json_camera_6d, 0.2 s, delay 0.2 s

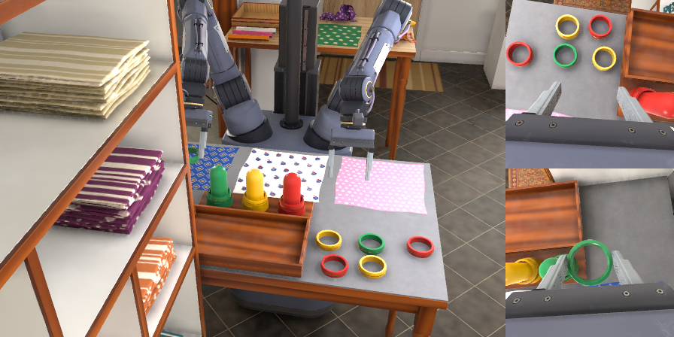R -179 -43 1463, -9 99 7, -98 -10 19, 67. L 254 16 1400, -7 100 7, -99 -8 14, 85. Base. Camera 940, -2 -84 -55
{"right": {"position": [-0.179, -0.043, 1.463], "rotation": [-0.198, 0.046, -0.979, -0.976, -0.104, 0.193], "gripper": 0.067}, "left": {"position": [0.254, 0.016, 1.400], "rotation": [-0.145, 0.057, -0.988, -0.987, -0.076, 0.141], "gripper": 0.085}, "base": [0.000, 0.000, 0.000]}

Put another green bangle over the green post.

{"right": {"position": [-0.111, -0.039, 1.456], "rotation": [-0.191, 0.048, -0.980, -0.978, -0.099, 0.185], "gripper": 0.057}, "left": {"position": [0.301, 0.081, 1.383], "rotation": [-0.141, 0.055, -0.988, -0.988, -0.070, 0.138], "gripper": 0.085}, "base": [0.000, 0.000, 0.000]}
